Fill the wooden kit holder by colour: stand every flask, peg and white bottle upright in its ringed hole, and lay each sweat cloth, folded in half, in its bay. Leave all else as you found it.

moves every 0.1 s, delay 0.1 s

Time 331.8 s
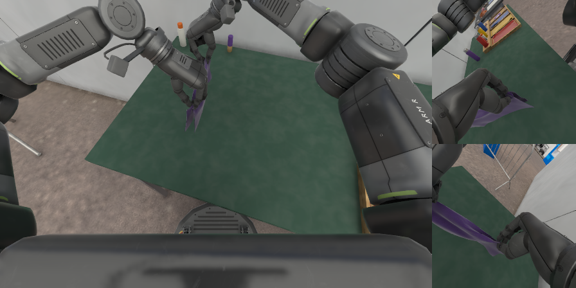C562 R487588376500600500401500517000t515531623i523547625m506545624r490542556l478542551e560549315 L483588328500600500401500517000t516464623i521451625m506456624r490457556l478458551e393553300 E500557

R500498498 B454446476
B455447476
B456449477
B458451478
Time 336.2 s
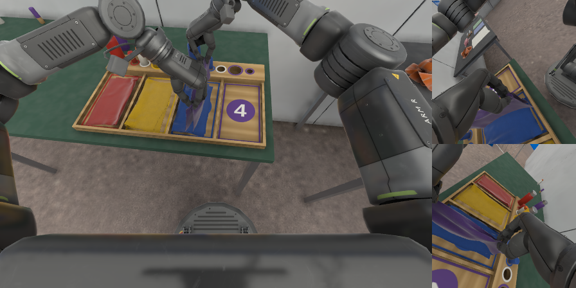C562 R487588376500600500401500517000t515531623i523547625m506545624r490542556l478542551e559549316 L483588328500600500401500517000t516465623i521451625m506456624r490457556l478458551e391553301 E500557

hold
hold
hold
hold
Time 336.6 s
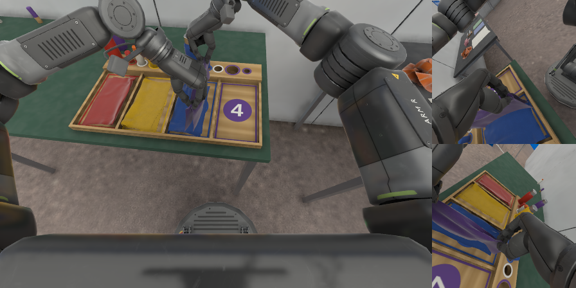C562 R487588376500600500401500517000t515531623i523547625m506545624r490542556l478542551e559549315 L483588328500600500401500517000t516465623i521451625m506456624r490457556l478458551e392553301 E500557

hold
hold
hold
hold
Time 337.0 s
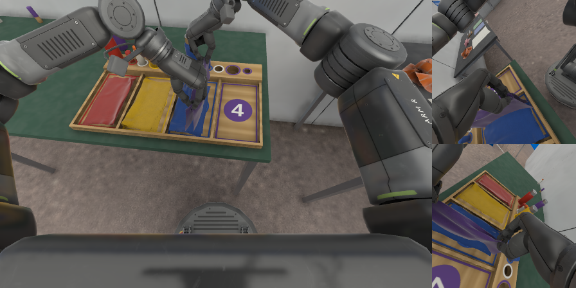C562 R487588376500600500401500517000t515531623i523547625m506545624r490542556l478542551e560549315 L483588328500600500401500517000t516465623i521451625m506456624r490457556l478458551e392553301 E500557

hold
hold
hold
hold
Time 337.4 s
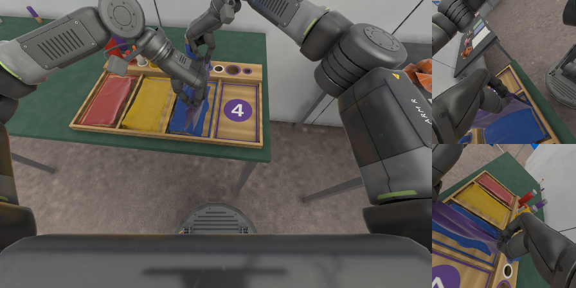C562 R487588376500600500401500517000t515531623i523547625m506545624r490542556l478542551e560549315 L483588328500600500401500517000t516465623i521451625m506456624r490457556l478458551e392553301 E500557

hold
hold
hold
hold
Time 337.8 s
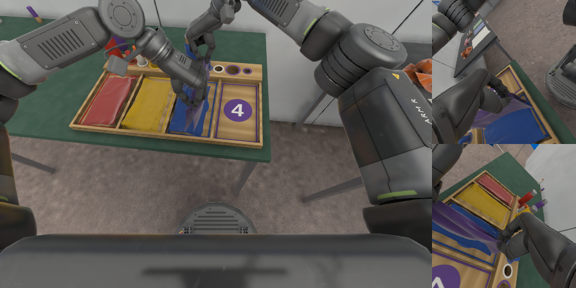C562 R487588376500600500401500517000t515531623i523547625m506545624r490542556l478542551e560549315 L483588328500600500401500517000t516465623i521451625m506456624r490457556l478458551e392553301 E500557

hold
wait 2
R501500499 L502500500
R502502500 L503501501
R503504502500499500500 L504504502
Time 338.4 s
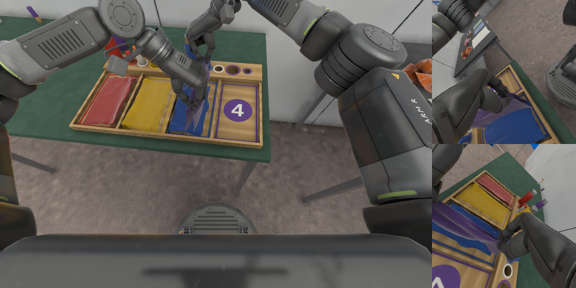C562 R487588376500600500401500517000t515531623i523547625m506545624r490542556l478542551e560549315 L483588328500600500401500517000t516465623i521451625m506456624r490457556l478458551e392553301 E500557

R504506503 L506506503500499500500
R505508504500499500500 L507508504
R506510505 L508509505500498500500
R507510505501499500500 L509509506
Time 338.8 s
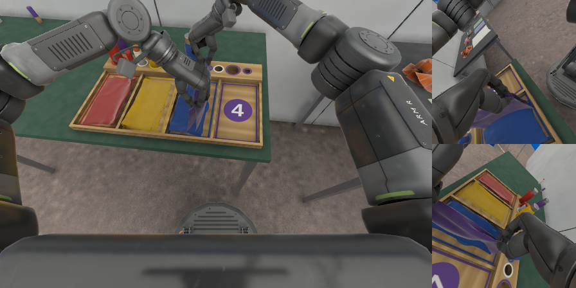C562 R488591377500600500401500516000t515531623i523547625m506545624r490542556l478542551e559551315 L485591330500600500401500516000t516465623i521451625m506456624r490457556l478458551e394554302 E500557

R507509505 L509508506
R508509505500499501500 L510508504501499501500
R508510504500498501500 L511508503
R510509502 L512508502500499500500
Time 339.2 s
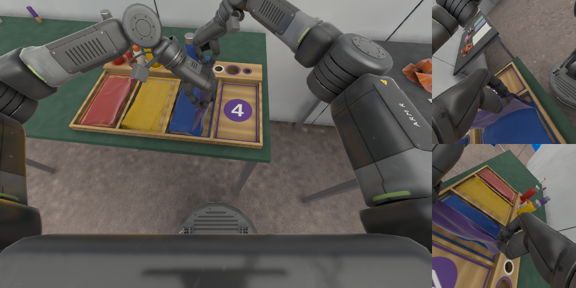C562 R491596380500600500401500514000t515531623i523547625m506545624r490542556l478542551e558553315 L489595333500600500401500514000t516465623i521451625m506456624r490457556l478458551e397556304 E500557

R511507501 L513507500
R512506499 L513506498
R513505498 L513505497
R513505497 L513505497
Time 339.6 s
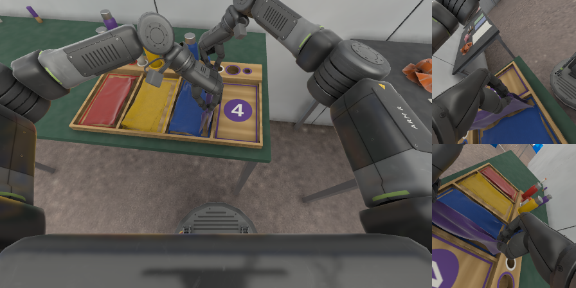C562 R495600381499600500401499513000t515531623i523547625m506545624r490542556l478542551e560556315 L494599333500600499401500513000t516465623i521451625m506456624r490457556l478458551e401558306 E500557

R513505498 L514505497
R512505498 L514506497
R513506497 L513506498e509500505
R513506497 L512506497
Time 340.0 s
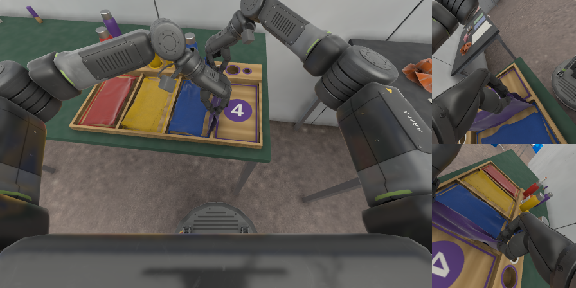C562 R500602380499600500401499513000t515531623i523547625m506545624r490542556l478542551e565558314 L499601333500600500401500513000t516465623i521451625m506456624r490457556l478458551e405559308 E500557

R513506498 L512506497
R511506497e508501498 L512507497
R512507497 L512508498
R512506498 L512507498
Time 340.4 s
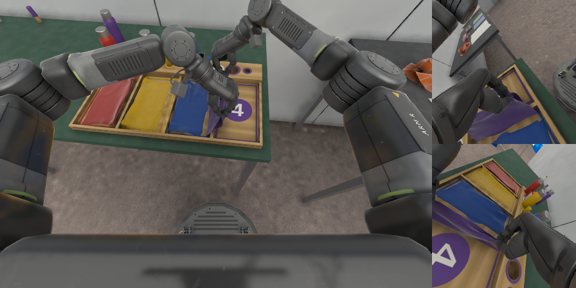C562 R505606379499600500401499513000t515531623i523547625m506545624r490542556l478542551e569560313 L504604332500600500401500514000t516465623i521451625m506456624r490457556l478458551e409560310 E500557

R512507498 L512507497
R511506498 L512507497
R511506497 L512507497
R512506497 L512507498
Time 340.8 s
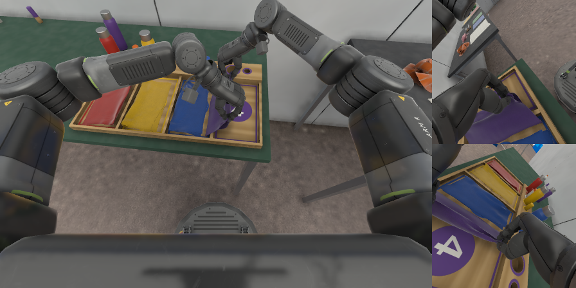C562 R510609379499600500401499513000t515531623i523547625m506545624r490542556l478542551e573561312 L509608331500600500401500514000t516465623i521451625m506456624r490457556l478458551e413562311 E500557

R512507498 L512507497
R512507498 L512507497
R511506498 L511507497
R511505497 L512507498
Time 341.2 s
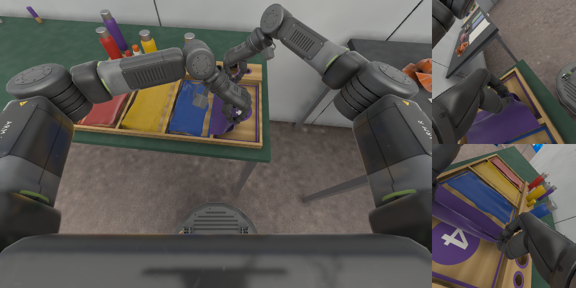C562 R515612378499600500401499513000t515531623i523547625m506545624r490542556l478542551e577563311 L514611330500600500401500514000t516465623i521451625m506456624r490457556l478458551e417564312 E500557

R512506497 L512507498
R512506498 L512506497
R511506498 L511507497
R511506498 L511507497
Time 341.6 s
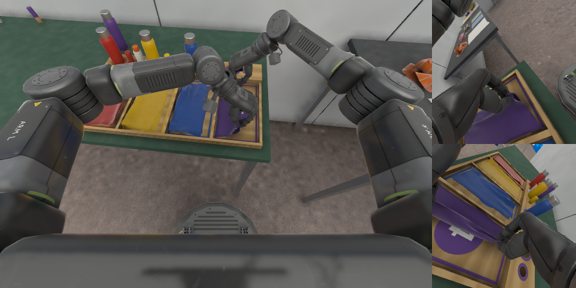C562 R520615378499600500401499513000t515531623i523547625m506545624r490542556l478542551e580565309 L519615330500600500401500513000t516465623i521451625m506456624r490457556l478458551e422565313 E500557

R511506497 L511507497
R511506497 L512506497
R511506498 L511506498e511501502
R511505498 L511506498
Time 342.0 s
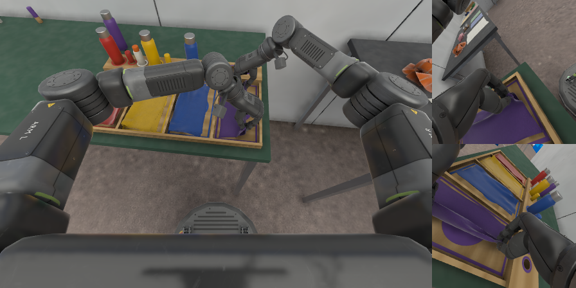C562 R525618377499600500401499513000t515531623i523547625m506545624r490542556l478542551e583567308 L524618329500600500401500513000t516465623i521451625m506456624r490457556l478458551e426567314 E500557

R509504498 L509505498
R505503498 L506503498
R503501499e500497500 L503501498
R501499499
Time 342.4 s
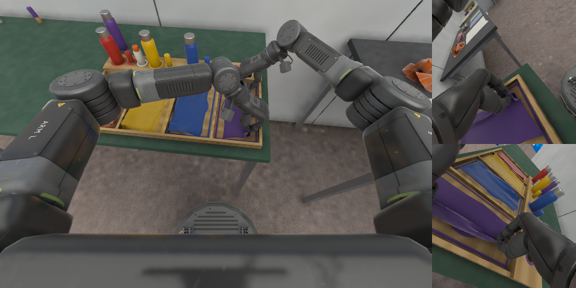C562 R529621376499600500401499513000t515531623i523547625m506545624r490542556l478542551e585568306 L528621329500600500401500514000t516465623i521451625m506456624r490457556l478458551e430568314 E500557

hold
hold
hold
R500498499t503529489r500501500 L500498499i498514494r499500500
R501498499t502522492i498493496m499495495r500500502l500499501 L501497499t502480493i499509496m499504496r499501502l500501501
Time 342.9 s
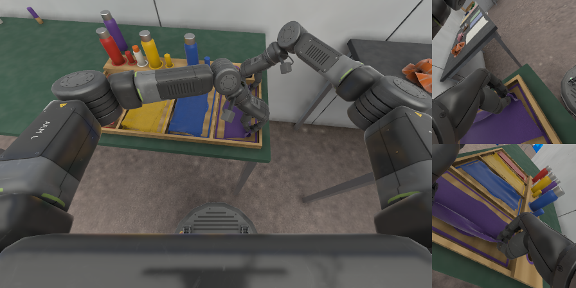C562 R529621377499600500401499513000t515531623i523547625m506545624r490542556l478542551e585568307 L529621329500600500401500513000t516465623i521451625m506456624r490457556l478458551e431568314 E500557

R501497499t501509498i501506500m500509500r500499503l500499503 L501497499t500495499i501494500m500490500r500501504l501502505
R501497499t500499500i501514501m501518501r500498508l501497506 L501497499t499505501i501485501m501482501r500503507l501502507
Rt499496501i501515500m502518501r500499505l501498507 L501496498t499508501i501483501m500481501r500502508l501502506
R501498498t499493502i500514500m502514501 L501496499t499510501i500488500m499486501l500501504
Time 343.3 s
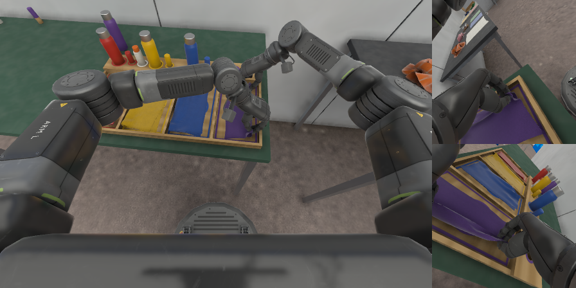C562 R530621377499600500401499513003t516536623i524553625m505553624r490541560l478540554e586567306 L529621329500600500401500513001t516462623i523446625m507447624r490459560l479460555e431568314 E500557

R501497498i500506500m500505501r500500502 L501497499t500505501i500496500m499495501r500500502
R501497499t500499500r500500502 L501498499r500500501l500500501
R502496499m500499500 L503497499m500501500r500500501
R504496498m500499500r500500502 L504496499t500499500i500501500
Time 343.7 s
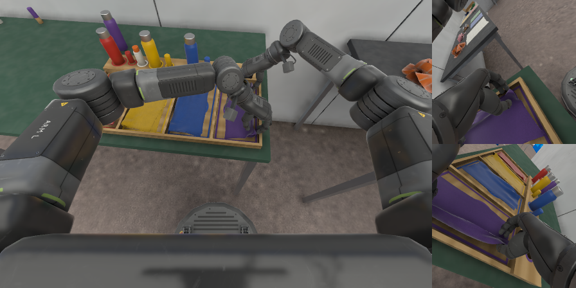C562 R531620376499600500401499513022t515529624i524565625m506566625r490541564l479539559e586567306 L530620328500600500401500513022t515472624i524435625m506434625r490460565l478461559e432568315 E500557

R506495498 L506494498
R507494498r500499501 L507494498
R508492498 L508492498
R507491498 L507491498
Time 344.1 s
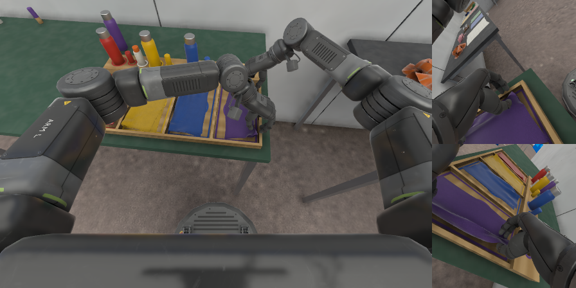C562 R533619376499600500401499513020t515530624i524565625m506565625r490541566l479539559e588567305 L533618328500600500401500513020t515471624i524436625m506435625r490460566l478461559e434567315 E500557

R506487498 L506487498
R505484498 L505485498
R503483498 L502484498
R501481498 L500483499
